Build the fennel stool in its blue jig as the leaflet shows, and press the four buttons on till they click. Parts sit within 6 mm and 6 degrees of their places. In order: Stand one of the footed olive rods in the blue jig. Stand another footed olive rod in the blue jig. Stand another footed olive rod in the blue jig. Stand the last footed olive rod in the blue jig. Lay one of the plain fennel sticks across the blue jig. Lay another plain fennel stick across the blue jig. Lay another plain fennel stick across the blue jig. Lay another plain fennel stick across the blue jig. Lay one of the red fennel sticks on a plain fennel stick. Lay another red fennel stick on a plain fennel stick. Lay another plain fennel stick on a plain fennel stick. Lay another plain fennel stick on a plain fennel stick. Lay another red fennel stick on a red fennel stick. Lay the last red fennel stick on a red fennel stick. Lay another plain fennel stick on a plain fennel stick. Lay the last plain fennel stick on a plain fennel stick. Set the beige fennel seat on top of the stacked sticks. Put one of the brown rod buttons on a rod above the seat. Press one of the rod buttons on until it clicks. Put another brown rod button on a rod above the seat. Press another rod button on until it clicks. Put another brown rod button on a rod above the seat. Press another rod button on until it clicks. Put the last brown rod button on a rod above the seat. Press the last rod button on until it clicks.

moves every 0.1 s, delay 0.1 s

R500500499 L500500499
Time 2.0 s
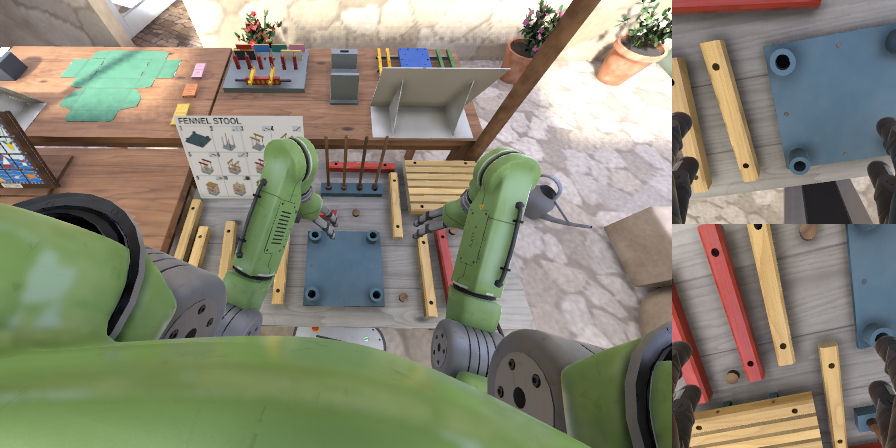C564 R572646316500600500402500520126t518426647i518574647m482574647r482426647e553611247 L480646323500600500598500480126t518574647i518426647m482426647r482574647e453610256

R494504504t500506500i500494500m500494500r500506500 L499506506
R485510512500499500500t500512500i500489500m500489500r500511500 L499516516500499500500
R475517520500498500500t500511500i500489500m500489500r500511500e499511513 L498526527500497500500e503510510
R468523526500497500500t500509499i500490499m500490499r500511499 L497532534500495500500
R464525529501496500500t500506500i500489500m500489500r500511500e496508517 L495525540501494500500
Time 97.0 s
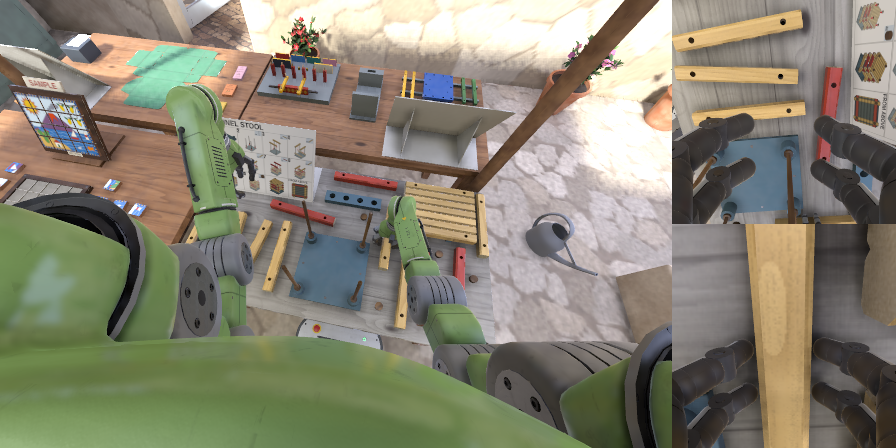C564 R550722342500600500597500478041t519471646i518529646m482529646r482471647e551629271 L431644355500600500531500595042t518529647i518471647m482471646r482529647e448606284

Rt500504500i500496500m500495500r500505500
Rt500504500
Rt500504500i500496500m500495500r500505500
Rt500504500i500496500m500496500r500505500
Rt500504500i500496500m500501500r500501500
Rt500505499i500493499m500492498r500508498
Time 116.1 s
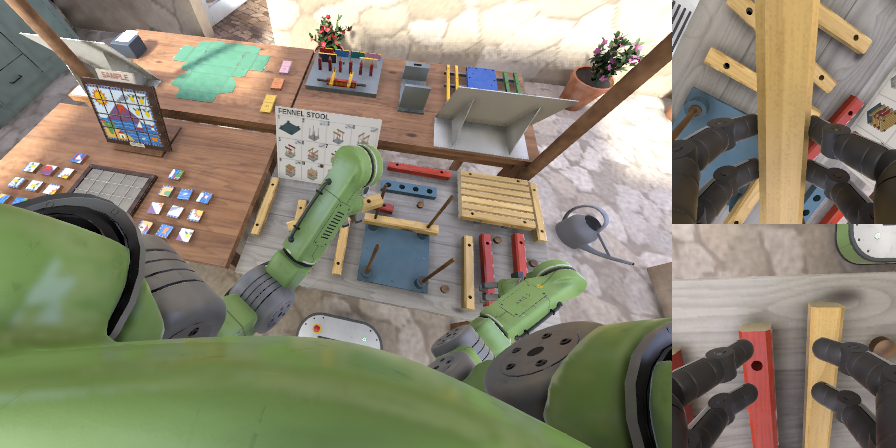C564 R628704285499600501402499520041t519471646i518528646m482528646r482472646e563636245 L508650336493598519469480593027t518520645i518477646m482477646r482520645e465619271

L546484474499516499500
L546486473500515499500
L545488471500515499500
L544492470500514499500
L544494469500513499500
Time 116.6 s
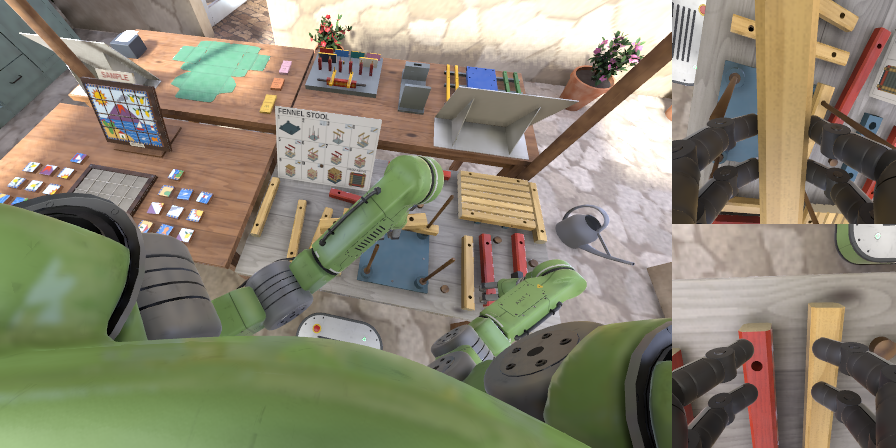C564 R628704285499600501402499520041t519471646i518528646m482528646r482472646e563636245 L532643322498598519496481598027t518520645i518477646m482477646r482520645e475613271

L544497469499512499500
L542498470499511499500
L534500475500509499500
L524501481500506499500
L512501490500503499500
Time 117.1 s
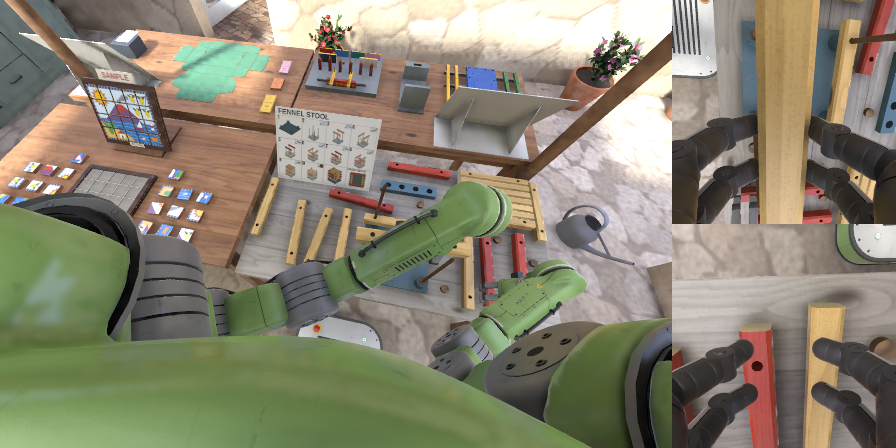C564 R628704285499600501402499520041t519471646i518528646m482528646r482472646e562635245 L554641307502598519517481597027t518520645i518477646m482477646r482520645e487611270

Lt500470486m500545473
hold
L498499499
hold
hold
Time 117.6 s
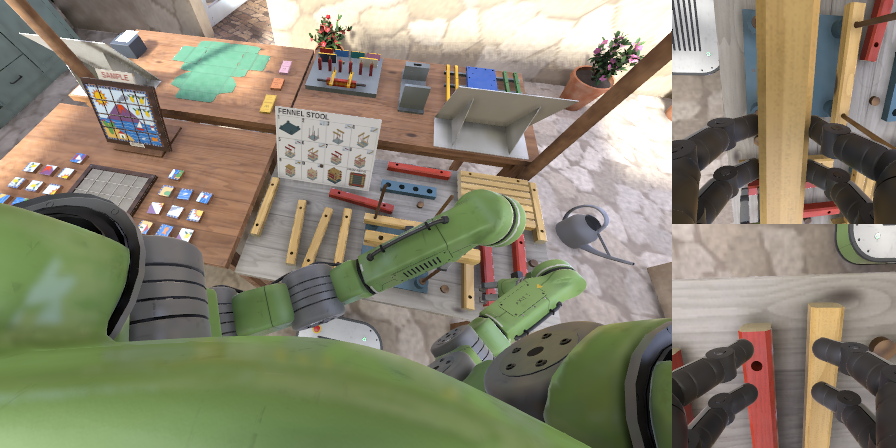C564 R628704285500600501402499520041t519471646i518528646m482528646r482472646e562635245 L558642305503598519519481596027t518520646i518477646m482477646r482520645e489611270

Re500506500 L499507500496500501500
L499514500493500501500e503501506
L498514500494500501500e501502504
L498507500e501502501
L498507499e499504500
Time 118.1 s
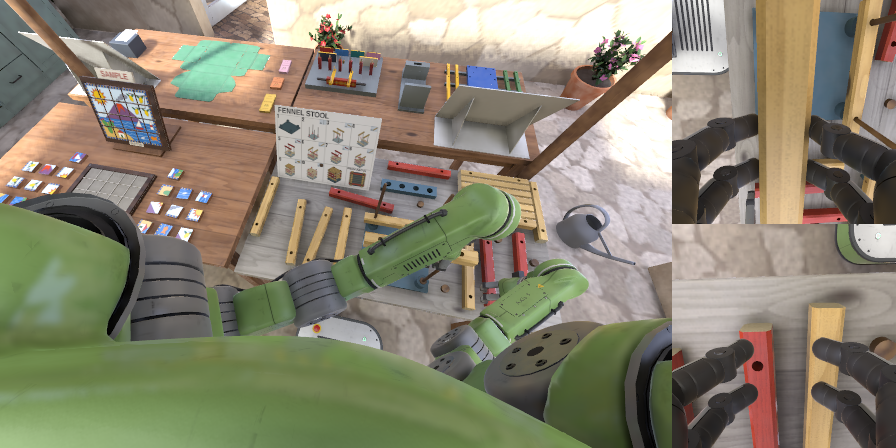C564 R628702285500600501402499520041t519471646i518528646m482528646r482472646e562636245 L558645305502599512519488597027t518520646i518477646m482477646r482520645e489611271

L499505499
L499503499
hold
hold
hold
hold
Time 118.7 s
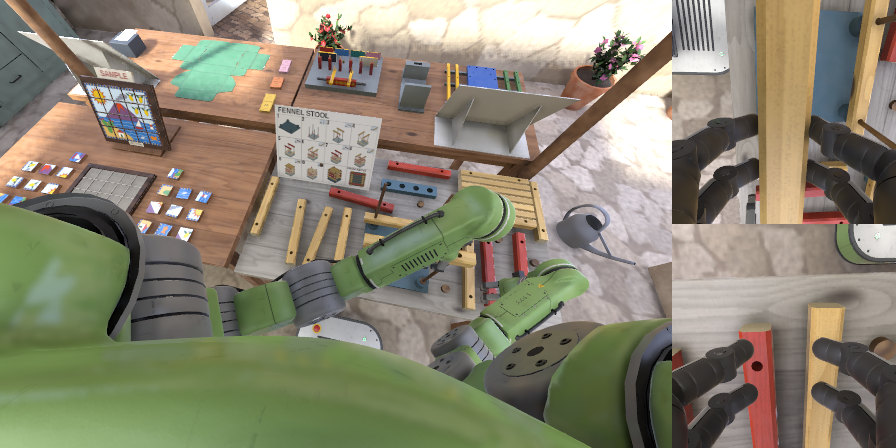C564 R628702285499600501402499520041t519471646i518528646m482528646r482472646e562636245 L558647305502599512519488597027t518520646i518477646m482477646r482520645e489612271

L498499499
L497499499
hold
hold
hold
L499515499
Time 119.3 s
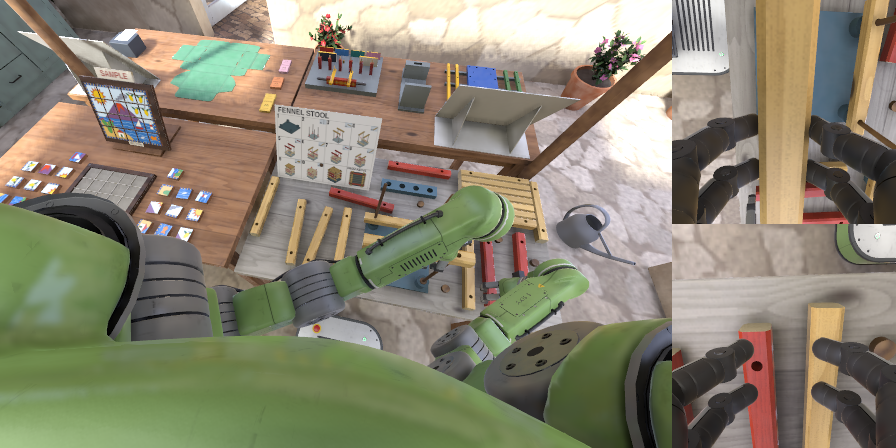C564 R628702285499600501402499520041t519471646i518528646m482528646r482472646e562636245 L558647305502599512519488597027t518520646i518477646m482477646r482520645e489612271

L499532499
L499547499
L500552500
L499557499500500500500
L499557499
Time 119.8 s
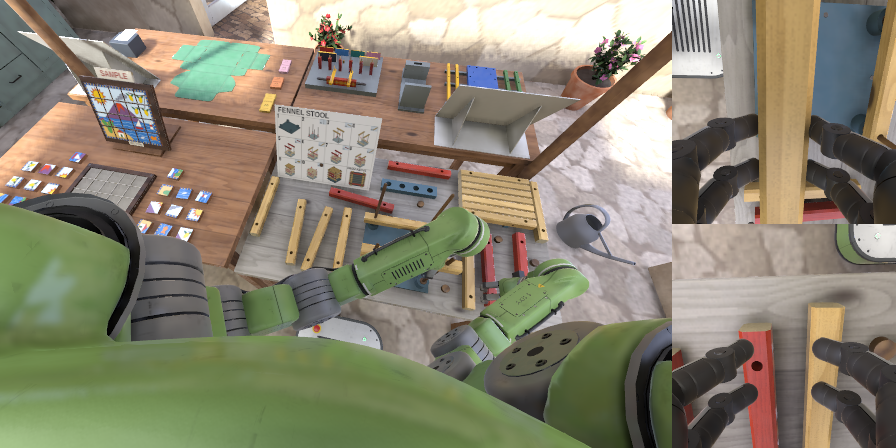C564 R628702285499600501402499520041t519471646i518528646m482528646r482472646e562636245 L558668305501599511519489597027t518520646i518477646m482477646r482520645e487621271

L499557499
L499556499
L498555499
L498551499m500545472r500459477
L499539499
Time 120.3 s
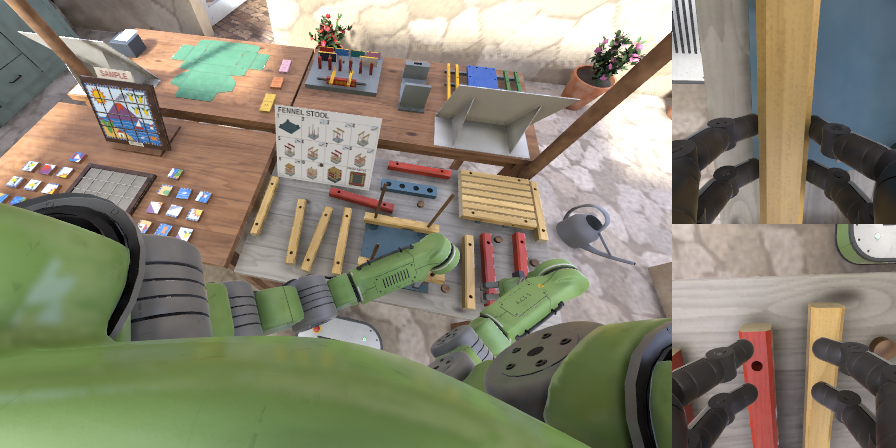C564 R628702285500600501402499520041t519471646i518528646m482528646r482472646e562636245 L558698305500599511519489597027t518520646i518477646m482477646r482520645e485630270

L499525499
L499512499
hold
hold
hold
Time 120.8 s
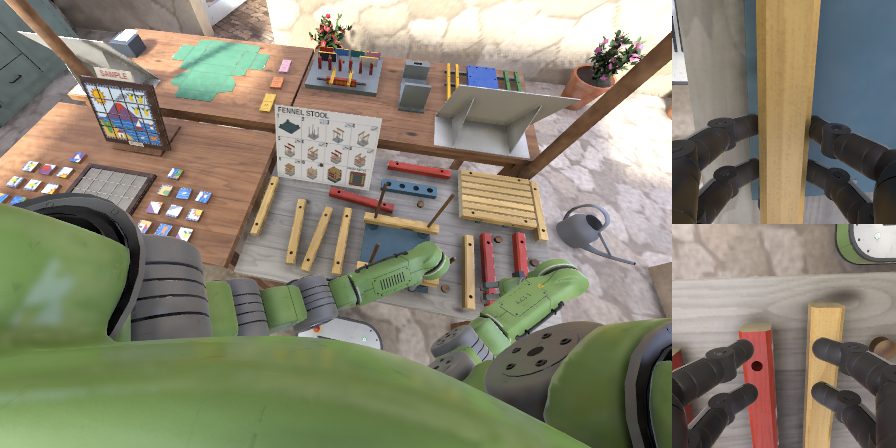C564 R628702285499600501402499520041t519471646i518528646m482528646r482472646e562636245 L558707305501599511519489597027t518521646i518477646m482477646r482520645e486632270

L499500500t500477490i500537481m500536481r500468484
Lt500492498i500514496m500514496r500488497
Lt500501500i500500501m500500501r500500501
Lt500501500i500499500m500499500r500501500
Lt500501500i500499500m500499500r500501500
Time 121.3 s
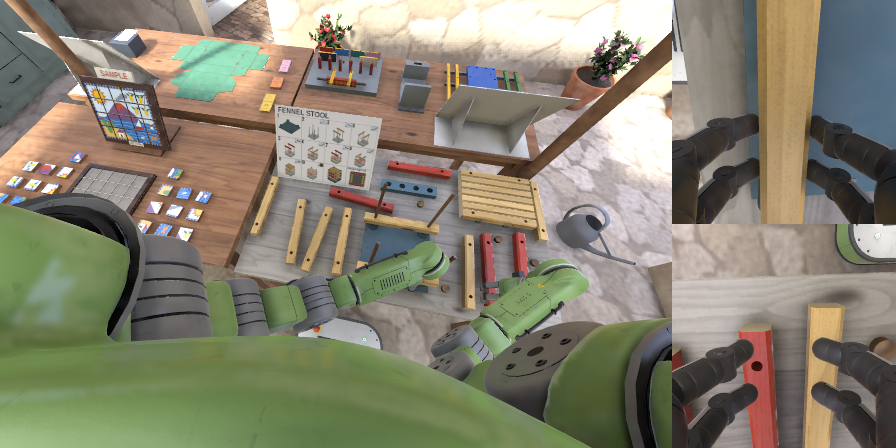C564 R628702285499600501402499520041t519471646i518528646m482528646r482472646e562636245 L558707305502599511519488597031t518523646i518475647m482475647r482522646e486632270

Lt500502499i500499499m500499499r500501499
Lt500504500i500496500m500496500r500504500
Lt500505500m500495500r500506500
Li500497500
Lm500499500
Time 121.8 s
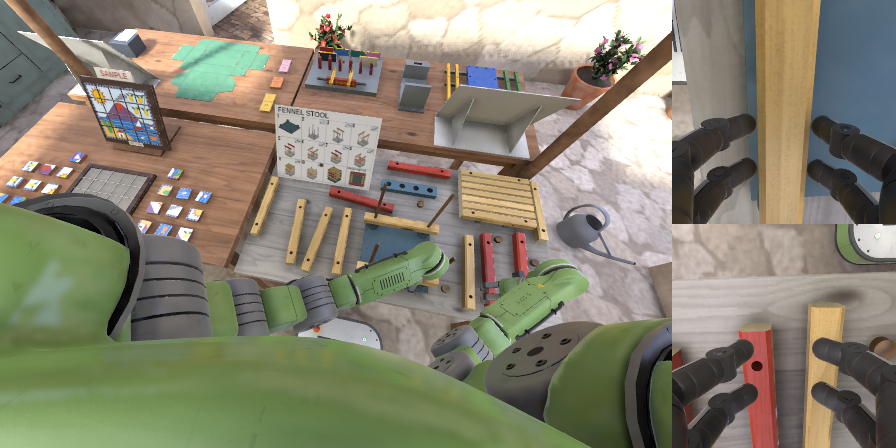C564 R628702285499600501402499520041t519471646i518528646m482528646r482472646e562636245 L558707305501599511519489597040t518527646i518472647m482471646r482527646e486632270

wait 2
L499498499
L499491499
L499482499500499500500
L499466500500496500500
L498454501500491500500
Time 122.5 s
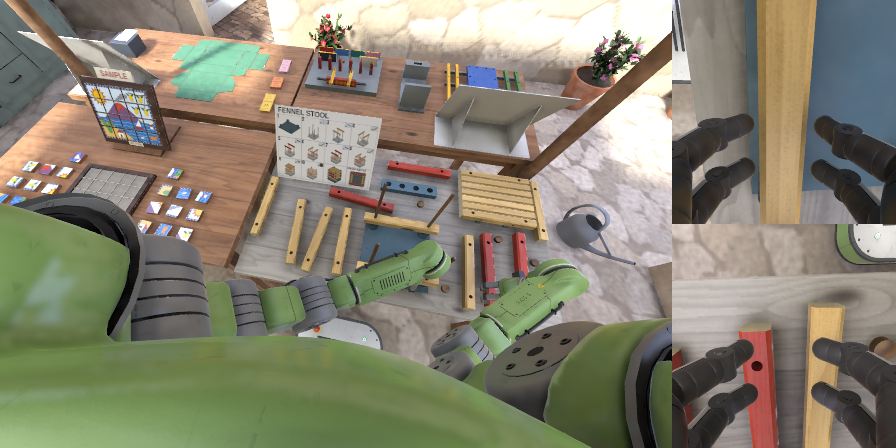C564 R628702285499600501402499520041t519471646i518528646m482528646r482472646e562636245 L558704305502599511519488598042t518529646i518471647m482470646r482529646e485632270

L496446504499485500500
L492445507498481501500
L486447514498477501500
L479452521498474501500
L471463528498473500500
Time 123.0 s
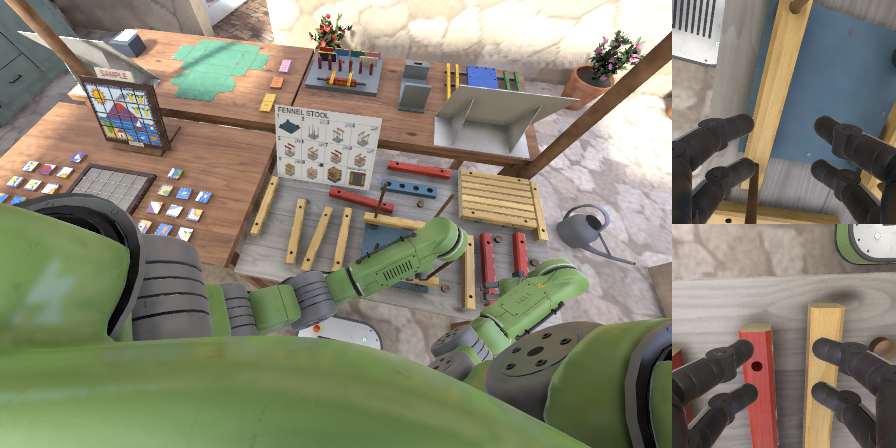C564 R628702285499600501402499520041t519471646i518528646m482528646r482472646e562636245 L555678308500599510492490599042t518529646i518471647m482470646r482529646e485627272

L466475534498472500500
L461485538498471500500
L460491539498471500500
L459495539498471500500
L459498538498471500500
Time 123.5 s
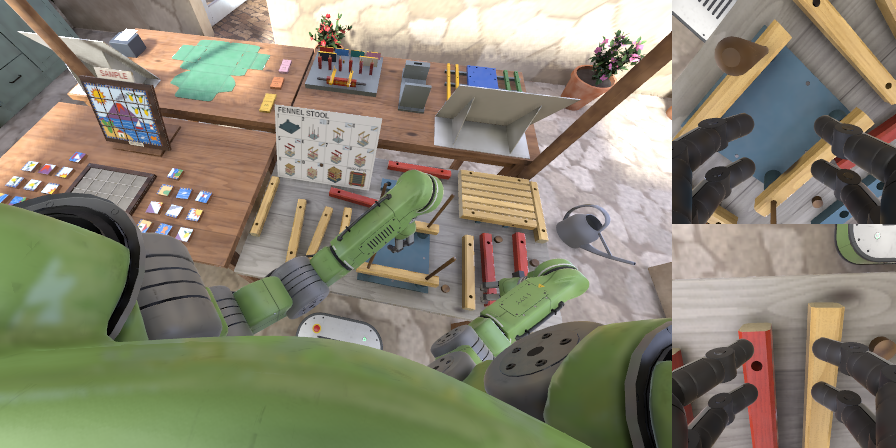C564 R628702285499600501402499520041t519471646i518528646m482528646r482472646e562636245 L538665326497600505444494583042t518529646i518471647m482470646r482529646e480624278

L457502536499471499500
L454505534499472499500e484502511
L450507529499473499500e482504507
L448508524500474499500e481505503
L446509519500476499500
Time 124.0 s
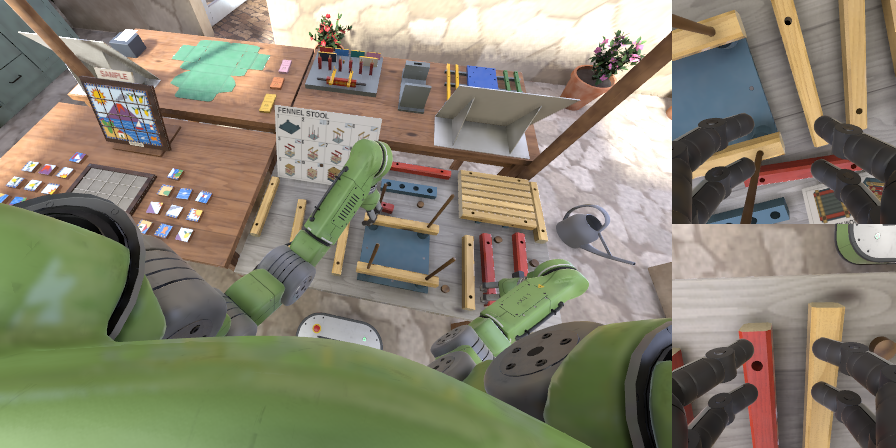C564 R628703285499600501402499520041t519471646i518528646m482528646r482472646e562636244 L515667344498600500411498545042t518529646i518471647m482470646r482529646e472625283

L445508517500479499500
L444509515500484500500
L444511513501489500500
L446515512501495500500
L448521510
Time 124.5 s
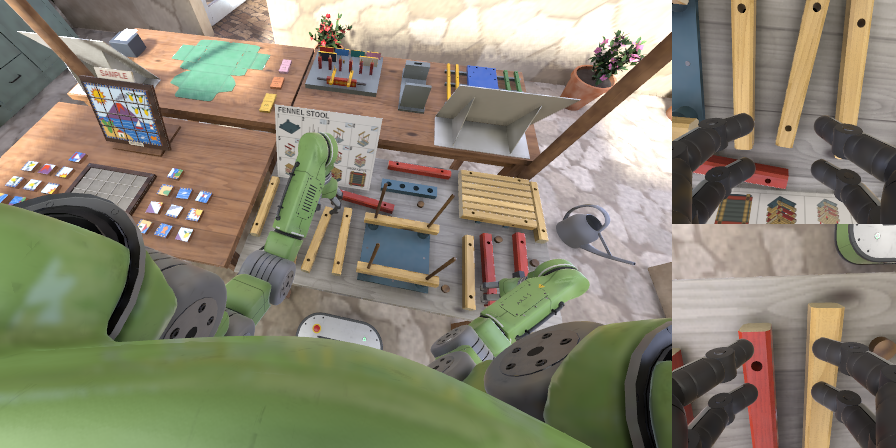C564 R628702285499600501402499520041t519471646i518528646m482528646r482472646e563636245 L487672353501600500401501512042t518529646i518471647m482470646r482529646e462629283

L453528510500500501500
L459536509
L469544506
L478548503
L489542501
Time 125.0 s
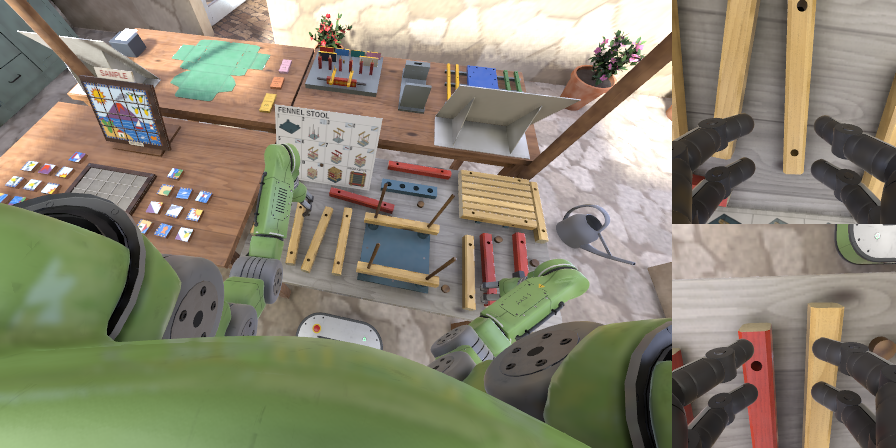C564 R628702285499600501402499520041t519471646i518528646m482528646r482472646e563636245 L464688358501600499401501511042t518529646i518471647m482470646r482529646e456633283

L496531501
L499517500
hold
hold
hold
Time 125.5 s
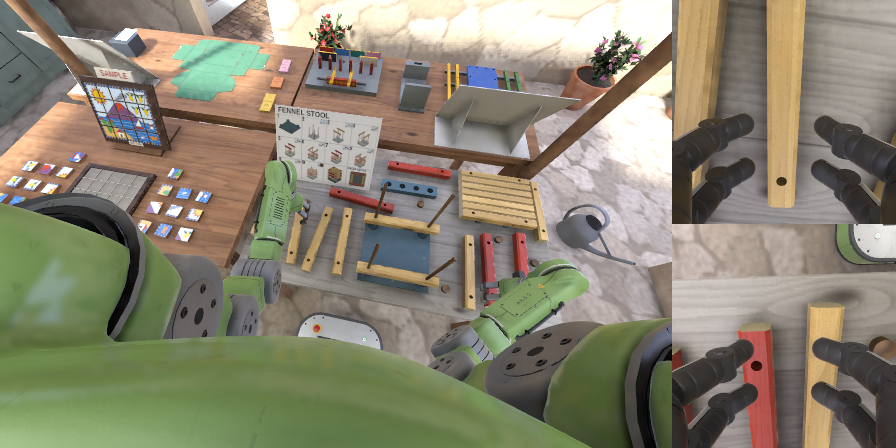C564 R628702285500600501402499520041t519471646i518528646m482528646r482472646e563636244 L461702359500600499401500511042t518529646i518471647m482470646r482529646e455636282

L500500499
hold
L500506499
L500518500
L500530500
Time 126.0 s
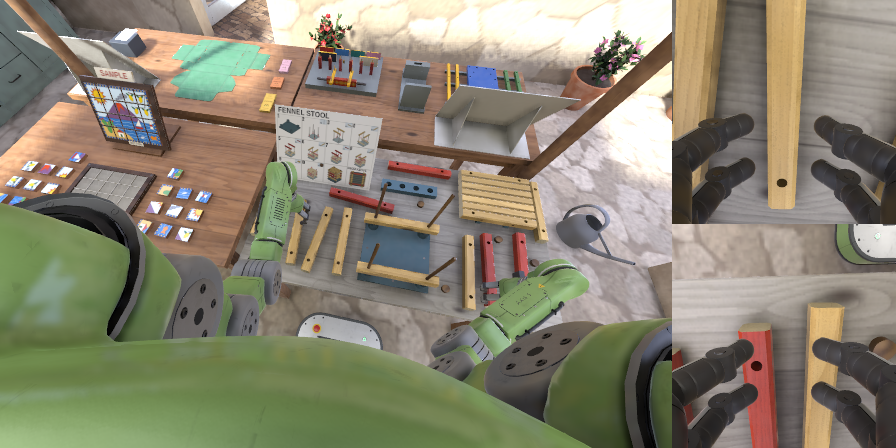C564 R628702285499600501402499520041t519471646i518528646m482528646r482472646e563636245 L461703359500600500401500511042t518529646i518471647m482470646r482529646e455636282

L500537500
L500535499501499500500
L500527499
L500516499
L500507499
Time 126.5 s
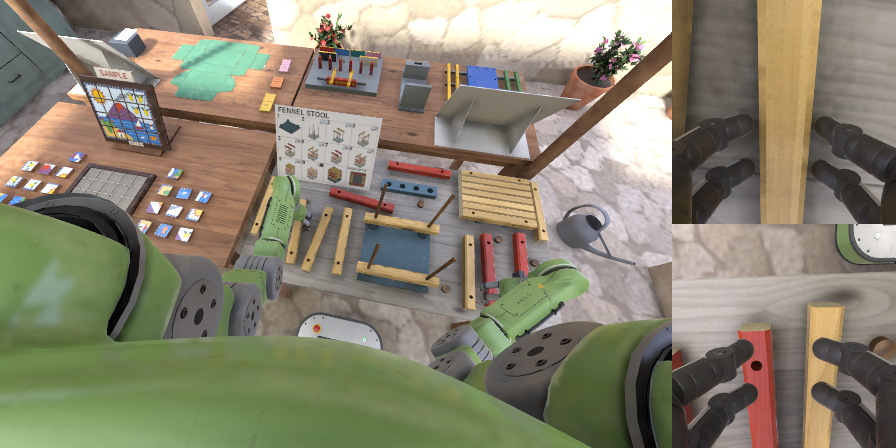C564 R628702285500600501402499520041t519471646i518528646m482528646r482472646e563636244 L461721359500600499401500510042t518529646i518471647m482470646r482529646e456637285

hold
L499499499
hold
Lt500496501i500505500m500504501r500496501
hold
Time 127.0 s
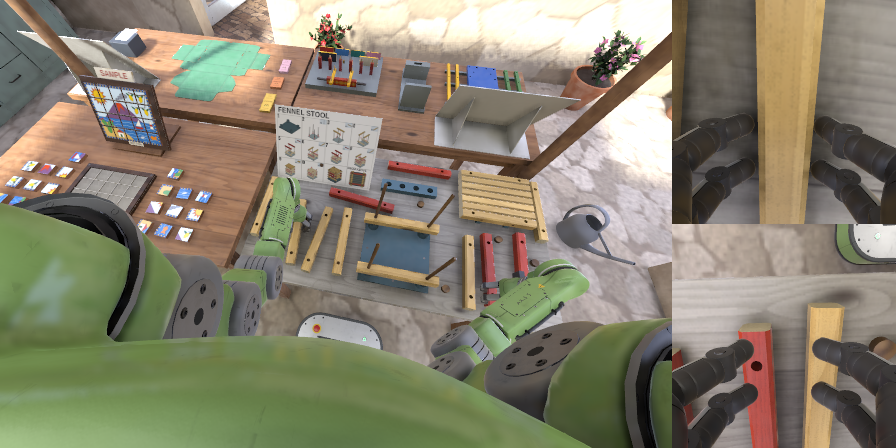C564 R628702285500600501402499520041t519471646i518528646m482528646r482472646e563636245 L461722359500600500401500510042t518528646i518471647m482471646r482529646e456637285

Lt500496500i500505500m500505500r500496500
Lt500494500i500505500m500506500r500494500
Lt500494500i500505500m500506500r500494500
Lt500500499i500501500m500502500r500495500
Lt500493498i500510497m500511497r500491497
Lt500480492i500529488m500529488r500473488
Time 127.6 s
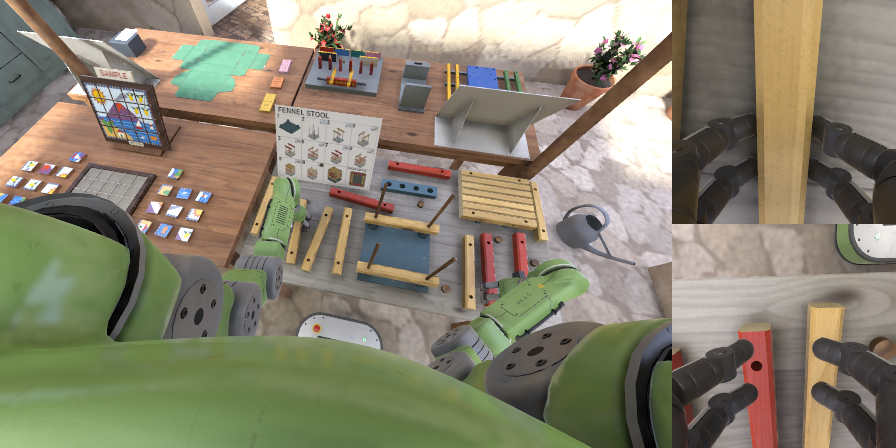C564 R628702285500600501402499520041t519471646i518528646m482528646r482472646e563636245 L461722359500600500401500510032t518524647i518476647m482476647r482523647e456637285

Lt500468485i500543476m500543476r500459476
Lt500466482i500545472m500546472r500456473
Lt500467483i500545473
Lr500457474
Lt500468483
hold
L500495499
L501487499
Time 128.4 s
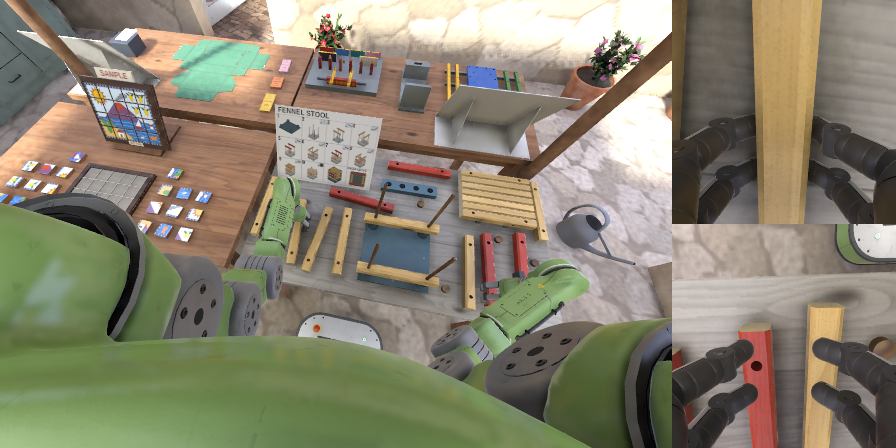C564 R628702285500600501402499520041t519471646i518528646m482528646r482472646e563636244 L461722359500600500401500510027t518521646i518478646m482478646r482521646e456637285

L508475498
L519465496500501500500
L528458495
L532455494500502500500
L533454492499503500500
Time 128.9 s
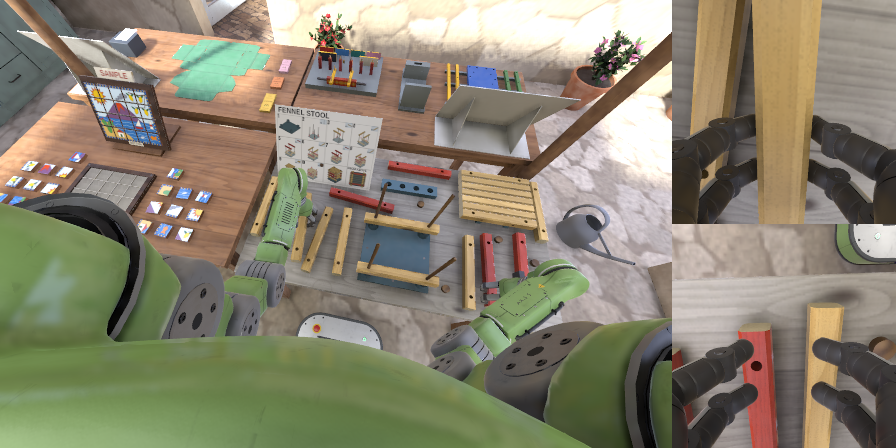C564 R628702285500600501402499520041t519471646i518528646m482528646r482472646e563636245 L470706358500600501401500511027t518521646i518478646m482478646r482521646e457637282

L533455490499503500500
L532455488499503500500
L531455486499503500500
L530455485499503500500
L531455483499503500500
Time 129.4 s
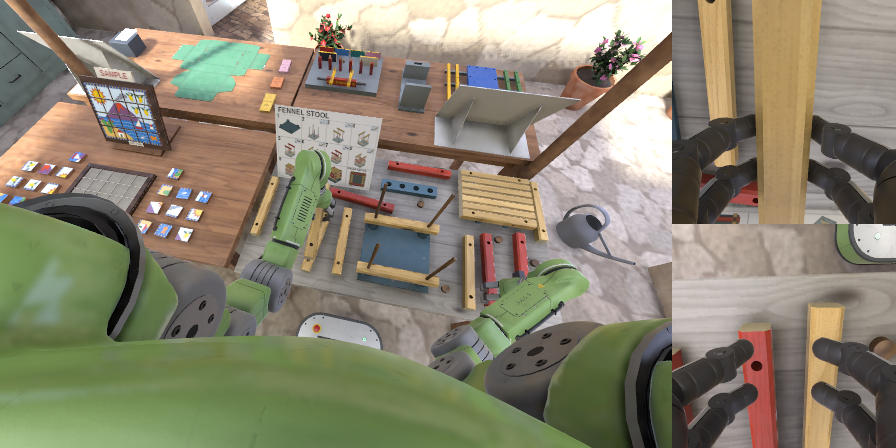C564 R628702285499600501402499520041t519471646i518528646m482528646r482472646e563636244 L486682352499600501401499516027t518521646i518478646m482478646r482521646e461633280

L531456482499503500500
L532457483
L534458485
L536459486
L539461488
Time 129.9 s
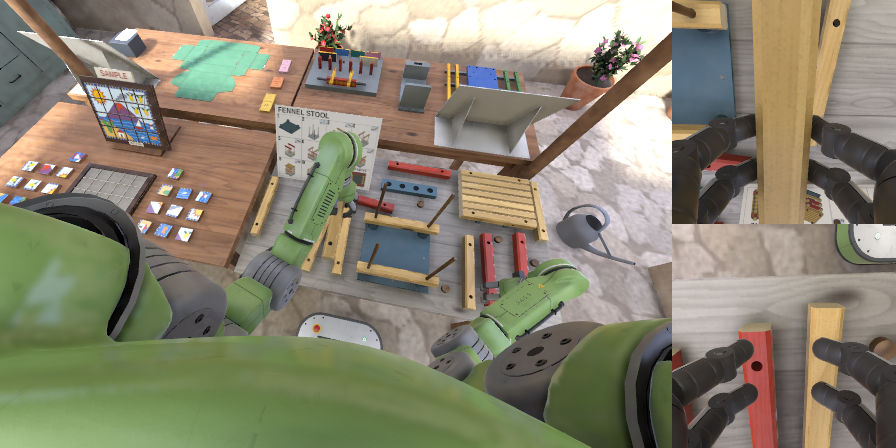C564 R628702285499600501402499520041t519471646i518528646m482528646r482472646e563636245 L503660344499600501402499520027t518521646i518478646m482478646r482521646e467625281

L542465490
L545469493
L547474496
L543481498
L534490499
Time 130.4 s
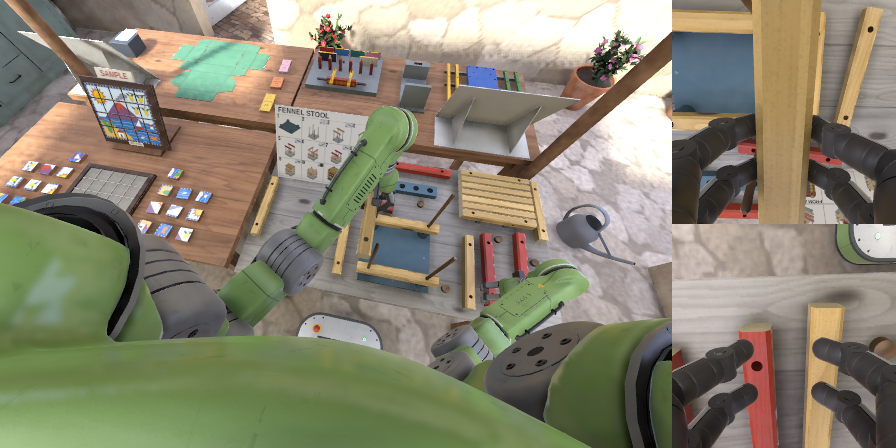C564 R628702285500600501402499520041t519471646i518528646m482528646r482472646e562636245 L527644341498600500402498520027t518521646i518478646m482478646r482521646e478610286

L520497500
L508499500
Le495482495
hold
hold
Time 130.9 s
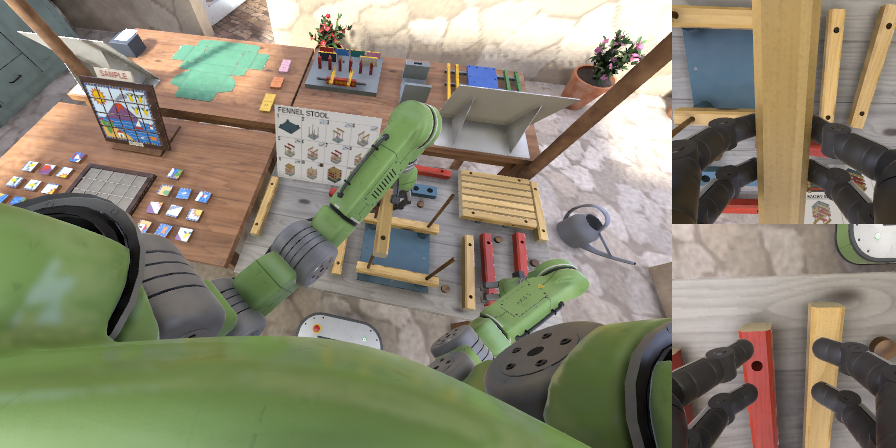C564 R628702285499600501402499520041t519471646i518528646m482528646r482472646e562636244 L535642341499600500402499520027t518521646i518478646m482478646r482521646e484607289

L496505500500500498500
L494511500499501498500e494508500
L495512500e495505499
L497508499500500499500e497503499
L498506499e498503500
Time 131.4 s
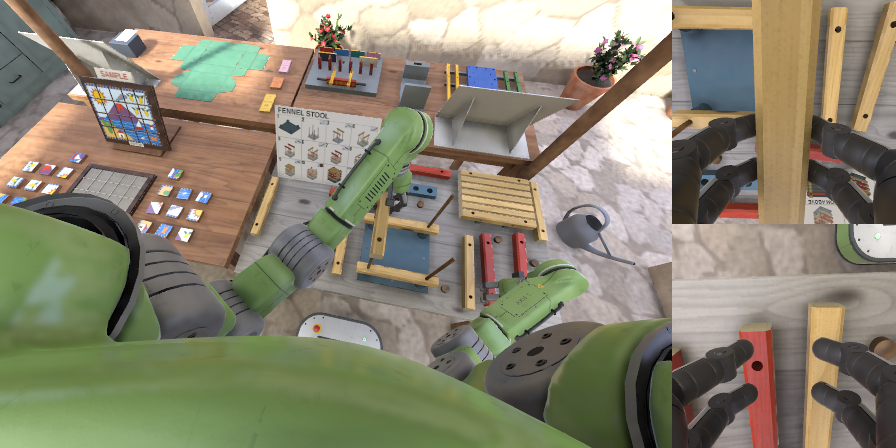C564 R628703285499600501402499520041t519471646i518528646m482528646r482472646e562636244 L533647341501600499402501520027t518521646i518478646m482478646r482521646e483610289

L499505499e499502500
L499504499
hold
hold
hold
L498512499e499504500
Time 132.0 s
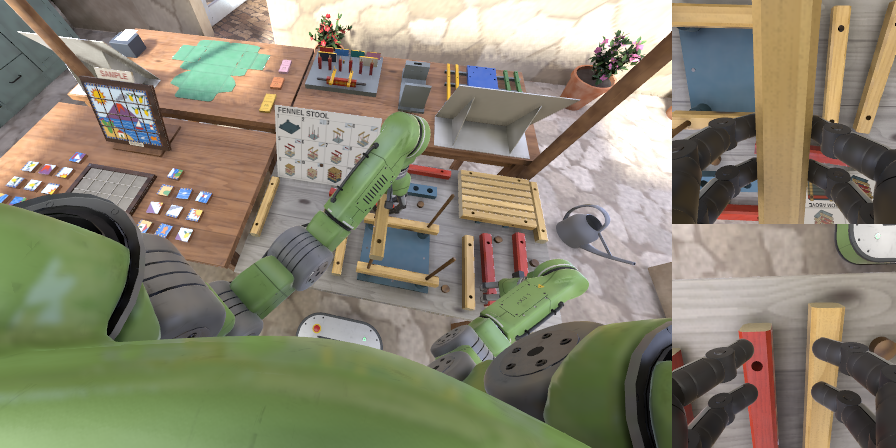C564 R628702285499600501402499520041t519471646i518528646m482528646r482472646e562636245 L533649341501600500402501520027t518521646i518478646m482478646r482521646e482611288

L498526499e497509496
Re500500500 L498540499e497519497
L499546499
L499551499
L499551499
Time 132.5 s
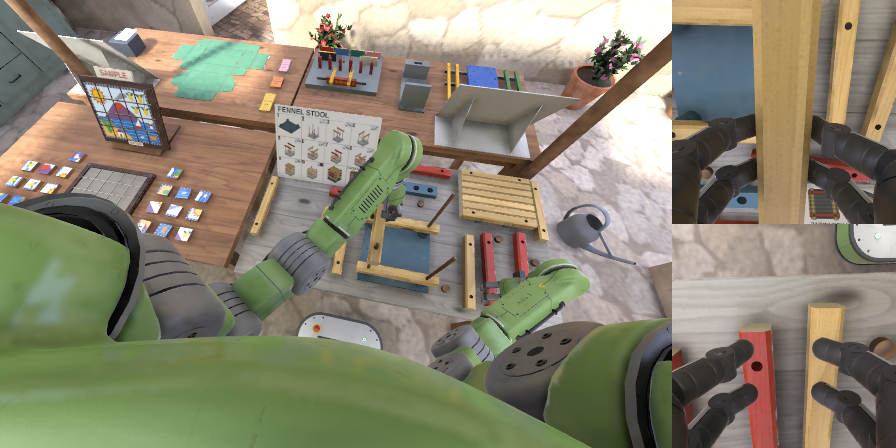C564 R628702285499600501402499520041t519471646i518528646m482528646r482472646e562635245 L533663341501600499402501520027t518521646i518478646m482478646r482521646e481617287

L499552499
L500550499
L499547499
L499541499
L499530500
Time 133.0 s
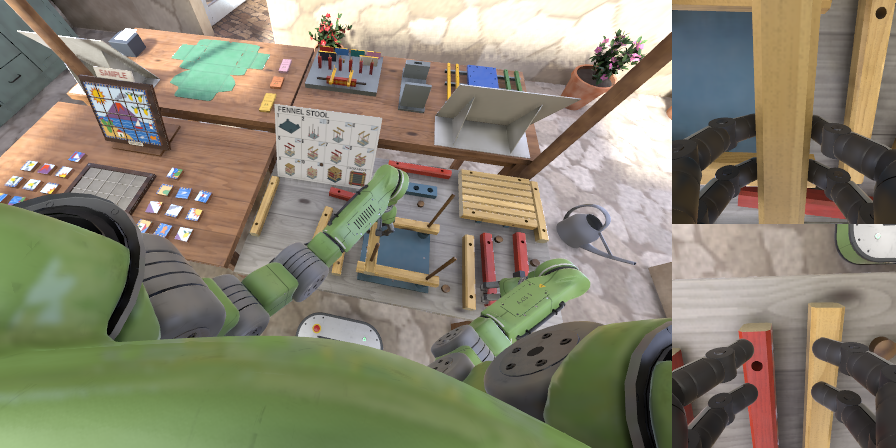C564 R628702285499600501402499520041t519471646i518528646m482528646r482472646e562635244 L534690341501600499402501520027t518521646i518478646m482478646r482521646e480627285

L499519500
L499509499
hold
hold
hold
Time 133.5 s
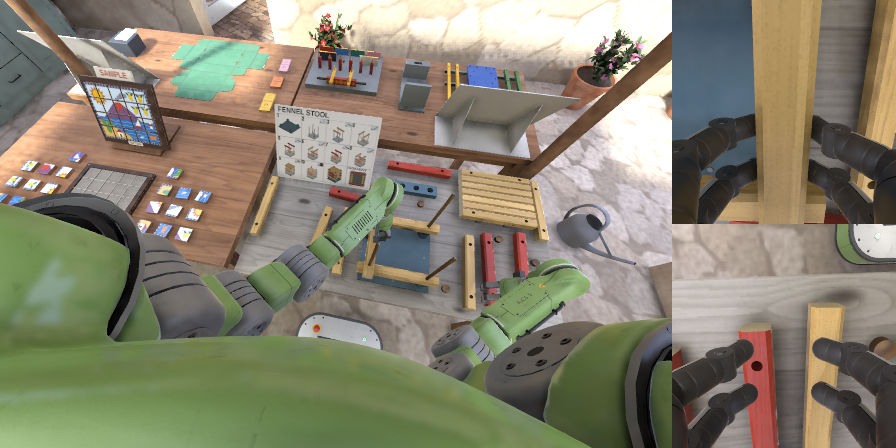C564 R628702285499600501402499520041t519471646i518528646m482528646r482472646e562635244 L534700341501600499402501520027t518521646i518478646m482478646r482521646e480629285

L499499500500500500500t500483494i500526490m500526490r500476491
Lt500499500i500501500m500501500r500499500
Lt500501500i500499500m500499500r500501500
Lt500501500i500499500m500499500r500501500
Lt500501500i500499500m500499500r500501500
Lt500502500i500498500m500498500r500502500
Lt500505500i500496500m500495500r500505500
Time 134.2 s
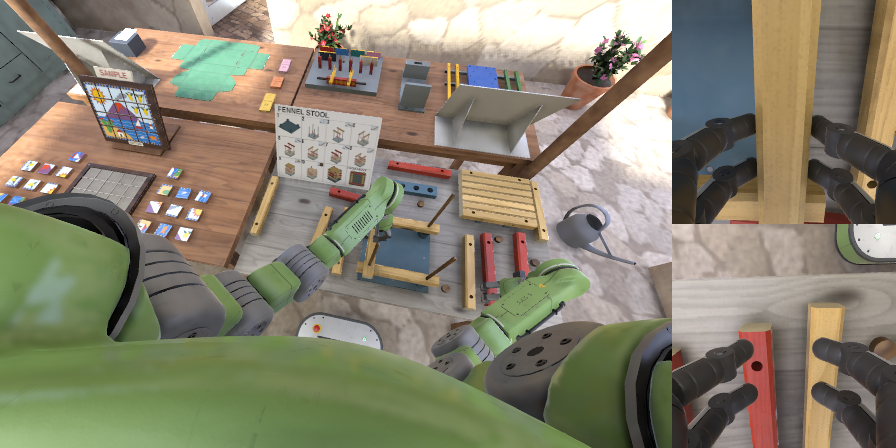C564 R628702285499600501402499520041t519471646i518528646m482528646r482472646e562635245 L534700341501600499402501520033t519524646i518475647m482475647r482524646e480629286

Lt500505500r500505500
Lm500498500
hold
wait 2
L499496499
L499488499
